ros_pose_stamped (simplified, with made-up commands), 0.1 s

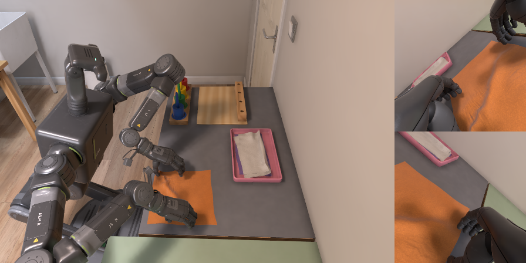R 473 -234 30, 0 3 -100, 98 19 1, 53, tips 15 13 125, 21 81 126, 4 81 125, -13 81 122, -28 84 109. L 398 -41 32, 19 0 -98, -98 1 -19, 84, tips 16 6 123, 21 -92 125, 4 -92 125, -13 -93 122, -27 -93 108. Base. Camera 633 -726 891, -12 73 -67, 99 14 -4
right_pose: {position: {x: 0.4726, y: -0.2343, z: 0.0299}, orientation: {x: -0.638, y: -0.770, z: -0.013, w: 0.008}}
right_gripper: {position: 0.0532}
right_thumb: {thumb_x: 0.0150, thumb_y: 0.0129, thumb_z: 0.1246}
right_index: {index_x: 0.0212, index_y: 0.0810, index_z: 0.1256}
right_middle: {middle_x: 0.0037, middle_y: 0.0811, middle_z: 0.1253}
right_ring: {ring_x: -0.0128, ring_y: 0.0814, ring_z: 0.1220}
right_little: {little_x: -0.0276, little_y: 0.0835, little_z: 0.1095}
left_pose: {position: {x: 0.3983, y: -0.0415, z: 0.0316}, orientation: {x: -0.700, y: 0.708, z: -0.067, w: 0.069}}
left_gripper: {position: 0.0836}
left_thumb: {thumb_x: 0.0159, thumb_y: 0.0062, thumb_z: 0.1231}
left_index: {index_x: 0.0210, index_y: -0.0924, index_z: 0.1253}
left_middle: {middle_x: 0.0042, middle_y: -0.0925, middle_z: 0.1254}
left_ring: {ring_x: -0.0129, ring_y: -0.0931, ring_z: 0.1218}
left_little: {little_x: -0.0270, little_y: -0.0927, little_z: 0.1079}
base: {forward: 0.0000, left: 0.0000, turn_left: 0.000}

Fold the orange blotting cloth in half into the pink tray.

right_pose: {position: {x: 0.4727, y: -0.2342, z: 0.0297}, orientation: {x: -0.638, y: -0.770, z: -0.013, w: 0.008}}
right_gripper: {position: 0.0535}
right_thumb: {thumb_x: 0.0151, thumb_y: 0.0126, thumb_z: 0.1246}
right_index: {index_x: 0.0211, index_y: 0.0809, index_z: 0.1256}
right_middle: {middle_x: 0.0037, middle_y: 0.0813, middle_z: 0.1253}
right_ring: {ring_x: -0.0128, ring_y: 0.0816, ring_z: 0.1220}
right_little: {little_x: -0.0275, little_y: 0.0837, little_z: 0.1094}
left_pose: {position: {x: 0.4040, y: -0.0389, z: 0.0455}, orientation: {x: -0.700, y: 0.708, z: -0.067, w: 0.069}}
left_gripper: {position: 0.0772}
left_thumb: {thumb_x: 0.0150, thumb_y: 0.0001, thumb_z: 0.1239}
left_index: {index_x: 0.0209, index_y: -0.0928, index_z: 0.1253}
left_middle: {middle_x: 0.0042, middle_y: -0.0927, middle_z: 0.1254}
left_ring: {ring_x: -0.0128, ring_y: -0.0933, ring_z: 0.1218}
left_little: {little_x: -0.0273, little_y: -0.0944, little_z: 0.1071}
base: {forward: 0.0001, left: 0.0000, turn_left: 0.000}
